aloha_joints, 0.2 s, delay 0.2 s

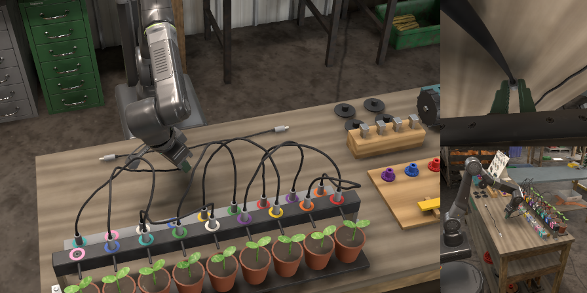R joints 4 29 85 21 79 51, 483 -13 40, -18 36 -91, -88 -47 -1, 13. Torso joints 279. Base. Camera 1504 -178 1056, -71 18 -68, 26 97 -1
[0.071, 0.513, 1.475, 0.364, 1.383, 0.899, 0.12, 0.279, 0.000, 0.000, 0.000]

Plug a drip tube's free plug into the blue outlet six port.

[0.006, 0.442, 1.432, 0.190, 1.260, 0.737, 0.00, 0.279, 0.000, 0.000, 0.000]
